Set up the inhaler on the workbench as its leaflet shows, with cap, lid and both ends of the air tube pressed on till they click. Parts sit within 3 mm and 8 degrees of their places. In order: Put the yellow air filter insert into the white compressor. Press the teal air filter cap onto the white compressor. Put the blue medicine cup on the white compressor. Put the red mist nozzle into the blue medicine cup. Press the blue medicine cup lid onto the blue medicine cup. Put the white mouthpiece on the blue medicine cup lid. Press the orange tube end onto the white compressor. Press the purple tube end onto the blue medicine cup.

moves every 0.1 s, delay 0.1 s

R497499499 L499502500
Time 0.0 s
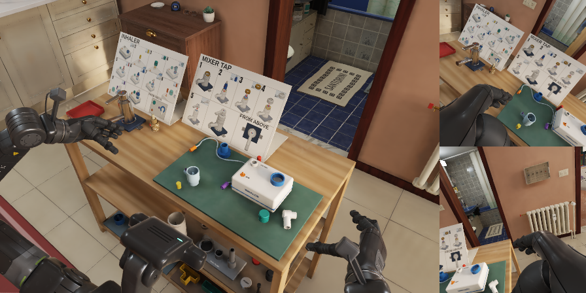C542 R556643345467557575586484549096t515488623i521606624m504606625r487607622l472604602e570688272 L430647421581559500514481403096t515512623i521394624m504394625r487393622l472396602e334670379

R498498500500500500500 L496498499
R497494500e499507482 L495494498e506473488
R496489499e498502481 L495489498501500499500e505466485
R496483498e497497478 L495484498e504459483
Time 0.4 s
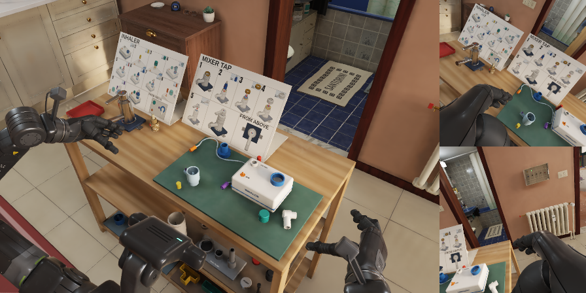C542 R555641344467557575586484549096t515488623i521606624m504606625r487607622l472604602e570687272 L429645420581559500514481403096t515512623i521394624m504394625r487393622l472396602e334669378

R497481499e496494476 L495482498e504454483
R498477500500500500500e495490476 L496478499e504449482
R498474500e495488478 L496475499e505446481
R498473501500500500500e495487479 L496474500e506445480
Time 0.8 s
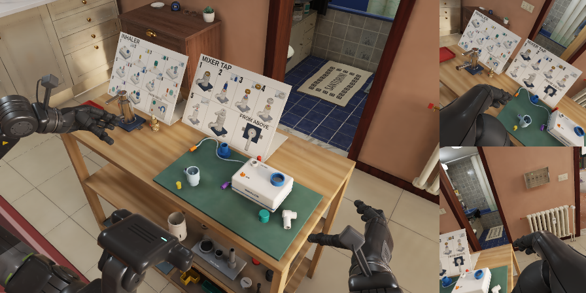C542 R555632343467557576585484549096t515488623i521606624m504606625r487607622l472604602e568678270 L429635419581559500513481403096t515512623i521394624m504394625r487393622l472396602e331658374

R498475501e495487477 L496475500e506447481
R498479501e495490475 L497479500e506450483
R498480502e495490475 L497479501e506451484
R498479502e495489475 L497479501e507451484
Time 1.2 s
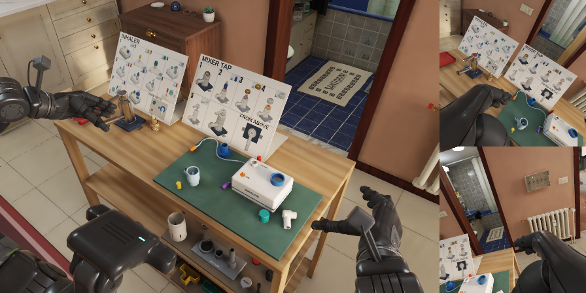C542 R554621343467557576585483549096t515488623i521606624m504606625r487607622l472604602e566668268 L429625419581559500513481403096t515512623i521394624m504394625r487393622l472396602e330644370

R499480502e496490475 L496480501e507453484
R499482501500500500500e496492476 L497482500e507454485
R499480501e496491477 L497480501e508453485
R498481502e496490477 L497481501e509453486
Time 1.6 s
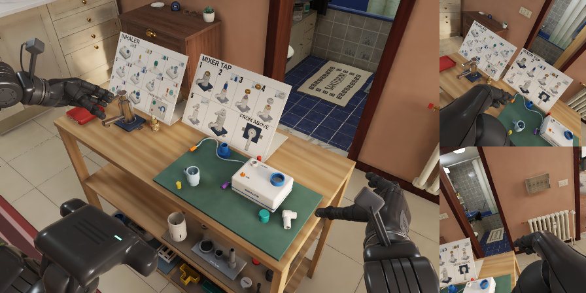C542 R554612343468557576585483549096t515488623i521606624m504606625r487607622l472604602e564658266 L428616419581559500513481403096t515512623i521394624m504394625r487393622l472396602e329632367

R499482503e496490477 L497481501e509453486
R499480502e496489477 L497480501e510453486
R499480502e496489478 L498480502e510453487
R499480502e497489479 L498480502e511453487
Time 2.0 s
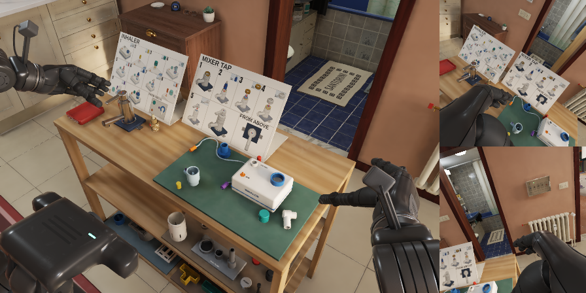C542 R555604343468557576585483549096t515488623i521606624m504606625r487607622l472604602e562649264 L429607419581559500513481403096t515512623i521394624m504394625r487393622l472396602e328621365

R499482503e497490478 L497481502e511454487
R499483503e497490478 L497482502e511456488
R499483503e497491478 L498482502e511456489
R499481503e497489480 L498480502e512454489
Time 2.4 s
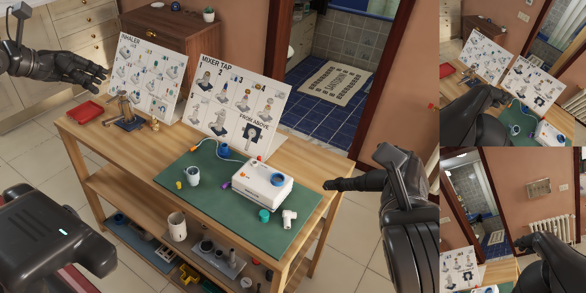C542 R555595343468557576585483549096t515488623i521606624m504606625r487607622l472604602e560640263 L429599420581559500513481403096t515512623i521394624m504394625r487393622l472396602e328610363

R500480503e498488480 L498479502e512454488
R500482503e498489479 L498481502e512455489
R499481503499500501500e498488480 L498480502e513455489
R499481503e498488481 L498480502e513455490
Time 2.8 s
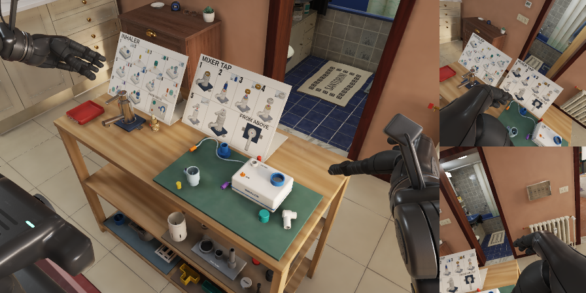C542 R555587343468557576586483549096t515488623i521606624m504606625r487607622l472604602e559632262 L429591420581559500514481403096t515512623i521394624m504394625r487393622l472396602e328599362

R499481504e499489481 L498481503e513455490
R500481504e499488480 L498480503e514454490
R500483503e499490479 L497482502e514456491
R500486503499500500500e500492478 L498485502499500500500e513458491
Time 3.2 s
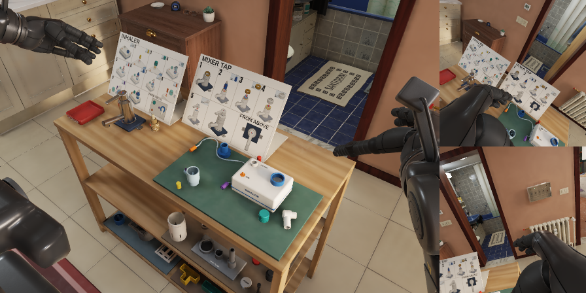C542 R555578344467557575586484549096t515488623i521606624m504606625r487607622l472604602e558622261 L429582420581559500514481403096t515512623i521394624m504394625r487393622l472396602e328589361

R499490503e500496478 L498489502e513463492
R499495503 L497493503e513469492
L497498503e514476492
Le514479492
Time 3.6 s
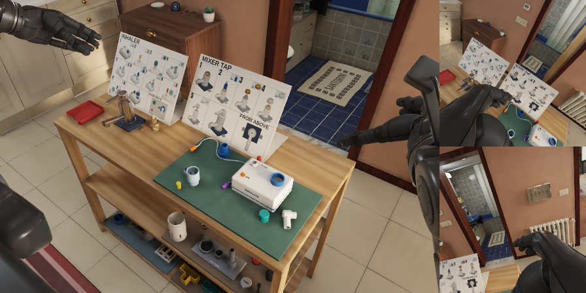C542 R556575344467557575586484549096t515488623i521606624m504606625r487607622l472604602e557617260 L429578420581559499513480403096t515512623i521394624m504394625r487393622l472396602e327582361

hold
hold
hold
B501501500
B508506498
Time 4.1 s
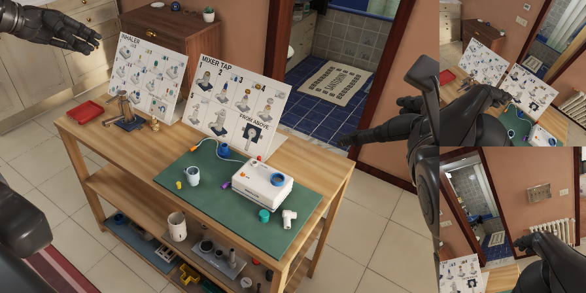C542 R556575344467557575586484549096t515488623i521606624m504606625r487607622l472604602e557616260 L429578421581559499513480403096t515512623i521394624m504394625r487393622l472396602e328582361

L497500502 B518515496
B529524494
B537532492
B542538493
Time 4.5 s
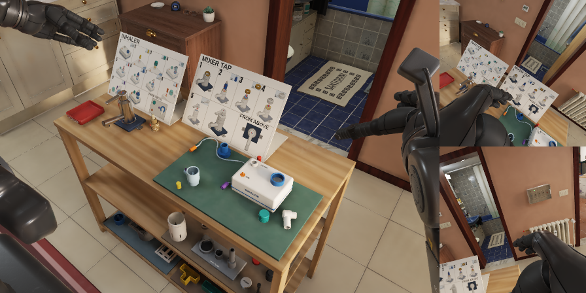C542 R555574349469557576586484548096t515488623i521606624m504606625r487607622l472604602e556616268 L430577427581559499512481403096t515512623i521394624m504394625r487393622l472396602e328582371

B545544493
B545544490
B541535490
B533525492
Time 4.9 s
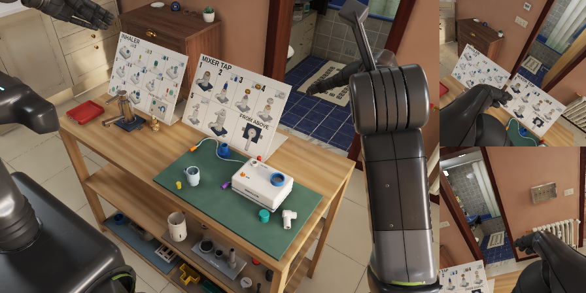C542 R552575380470559575587485547096t515488623i521606624m504606625r487607622l472604602e553619287 L428580460581558496510479403096t515512623i521394624m504394625r487393622l472396602e330578398

B523516494
B512507497
hold
hold
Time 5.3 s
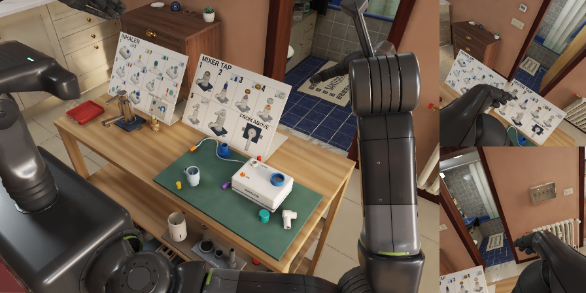C542 R555575386471557577588485544096t515488623i521606624m504606625r487607622l472604602e551620295 L433578469581559495508481402096t515512623i521394624m504394625r487393622l472396602e331577412

hold
hold
hold
hold
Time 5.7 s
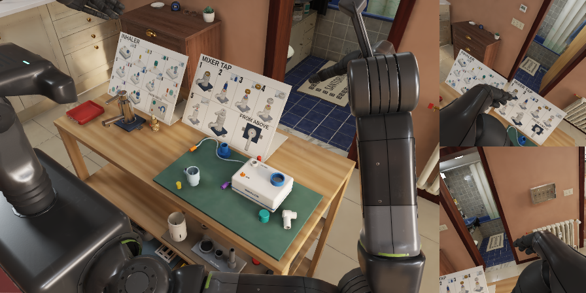C542 R555574385471557577588484545096t515488623i521606624m504606625r487607622l472604602e552619296 L432578468581559495508481402096t515512623i521394624m504394625r487393622l472396602e331577412

hold
hold
hold
Lm500501500
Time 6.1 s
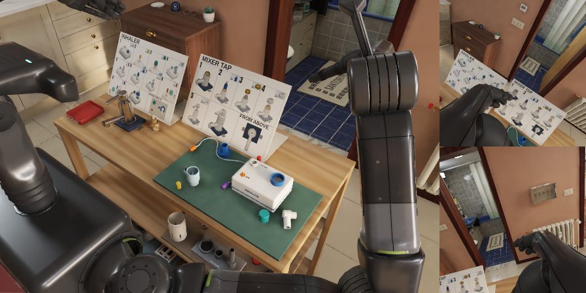C542 R555574386471557577588484545096t515488623i521606624m504606625r487607622l472604602e552619296 L433578469581559495508480402096t515512623i521394624m504394625r487393622l472396602e331577412

Li498500500m500515500r500508501l500501501
Li496500500m500547485r500538496l502520507
Li495500500m501554465r502562471l505552498
Lm502539454r502551451l507561471
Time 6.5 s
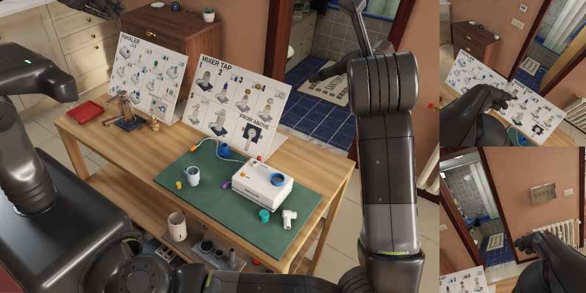C542 R555574386471557577588484545096t515488623i521606624m504606625r487607622l472604602e552619296 L433578469581559495508481402091t515512623i519394624m504417623r487409622l472402605e331577412

Li498500500m502516466r503523453l505538452
Ll502511465
Ll500499484
Lm500500499r500500498
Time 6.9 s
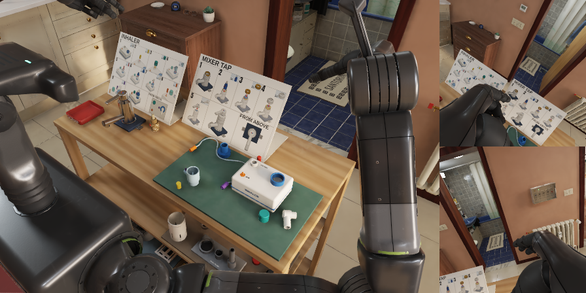C542 R555574386471557577588484545096t515488623i521606624m504606625r487607622l472604602e552619296 L433578469581559495508481402072t515512623i515395624m506457575r490460569l479462565e331577412

Lr500500499
L501502499499501498500l500500499
L501502497497502496500
L502502495495503493500e497504500
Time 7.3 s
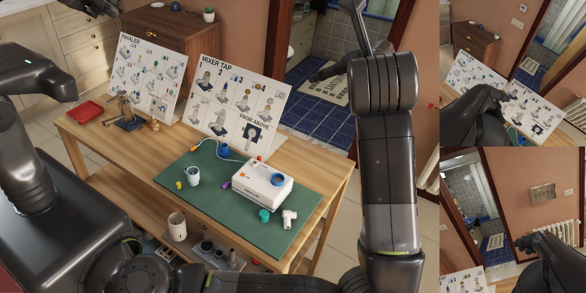C542 R555574386471557577588484545096t515488623i521606624m504606625r487607622l472604602e552619296 L433578469581558494507480402072t515512623i515394624m506457574r490460566l479461560e331577413

L503501494493504490500e495505499
L503499492492505487500e493508501
L504498490490505484500e491512503
L504496489487506481500e489516503
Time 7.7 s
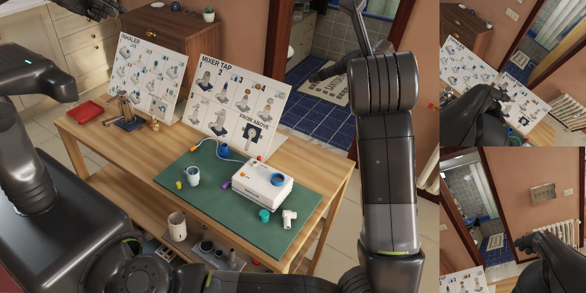C542 R555574386471557577588484545096t515488623i521606624m504606625r487607622l472604602e552619296 L434577466588545485498470405072t515512623i515394624m506457574r490460566l478461560e328581413

L503493489485507478500e489519504
L501489489484507476500e488521505
L499486491481506473500e488524506
L496484494479506471500e489526507
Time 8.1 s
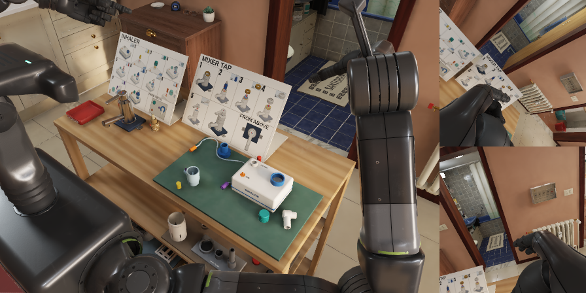C542 R555574386471557577588484545096t515488623i521606624m504606625r487607622l472604602e552619296 L436572460595510470478454414072t515512623i515394624m506457574r490460566l478461560e323589415

L493483498476505469500e491528508
L490482503474504469500e492530509
L487485509471504468500e494533511
L486490516469503469500e497533512
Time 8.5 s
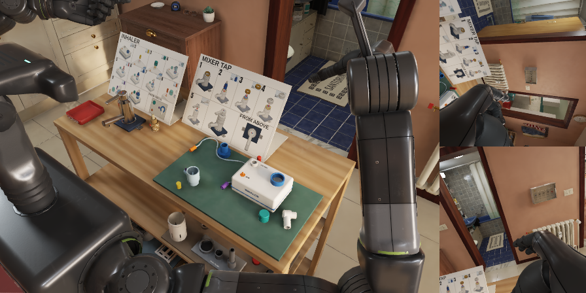C542 R555574386471557577588484545096t515488623i521606624m504606625r487607622l472604602e552619296 L433562459585458469449444435072t515512623i515394624m506457574r490460566l478461560e319602418

L486497522465503470500e500533513
L489505526462503473500e502535514
L494516528460503476500e506535516
L501528527459504480500
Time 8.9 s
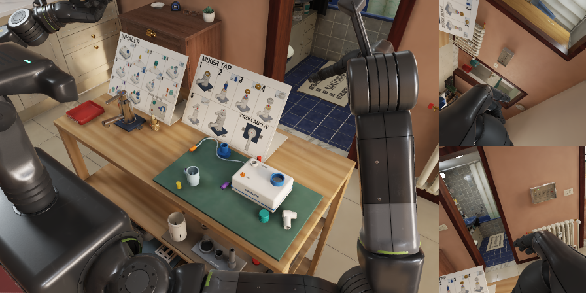C542 R554574386471557577588484545096t515488623i521606624m504606625r487607622l472604602e552619296 L427558467560420494425446462072t515512623i515394624m506457574r490460566l478461560e318617424

L510538524457506485500
L520549519455508489500e515528517
L530560511453510494500e521531519
L541575502449512499500
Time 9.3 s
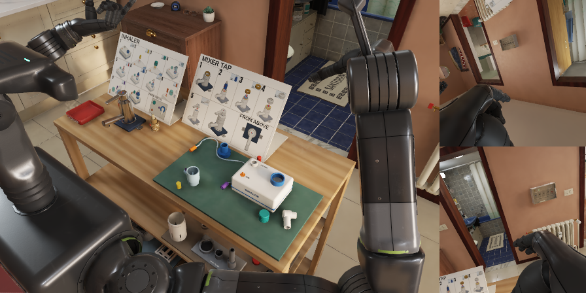C542 R554574386471557577588484545096t515488623i521606624m504606625r487607622l472604602e552619296 L430573482538422550409458505072t515512623i515394624m506457574r490460566l478461560e324631432

L545589497444512503500
L543597493442509507500
L537599486443505510500
L532595476447503512500
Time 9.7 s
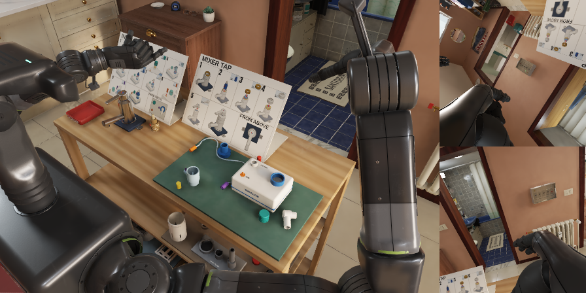C542 R555574386471558577588484545096t515488623i521606624m504606625r487607622l472604602e552619296 L448611483550481584414478546072t515512623i515394624m506457574r490460566l478461560e335645439

L525586467452501514500
L519576459457501516500
L514565455462501517500
L509554455467501517500
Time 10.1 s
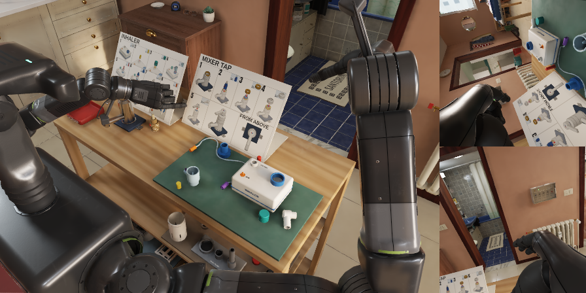C542 R555574386471558577588484545096t515488623i521606624m504606625r487607622l472604602e552619296 L460652469548552571418499557072t515512623i515394624m506457574r490460566l478461560e347655443

L504544457472500516500e525516504
L501536459477500516500
L499529464482501514500
L497522472486501512500
